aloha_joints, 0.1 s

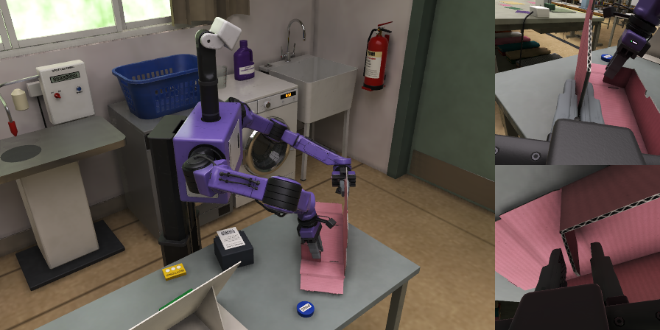R joints 100 31 49 117 -100 -68 -51, 438 -124 856, 29 -6 -96, 24 97 1, 30. L joints 42 45 119 69 0 -81 -89, 539 141 947, 2 -100 -4, -100 -2 -6, 6. Torso joints 812. Base. Camera 400 -1347 1889, -15 86 -49, 99 15 -3
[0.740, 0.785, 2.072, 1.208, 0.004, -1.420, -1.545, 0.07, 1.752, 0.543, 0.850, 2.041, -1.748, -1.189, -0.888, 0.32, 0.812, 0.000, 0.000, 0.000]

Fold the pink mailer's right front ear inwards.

[0.741, 0.773, 2.067, 1.193, 0.003, -1.429, -1.541, 0.05, 1.844, 0.605, 0.866, 2.099, -1.587, -1.229, -0.736, 0.32, 0.811, 0.000, 0.000, -0.001]
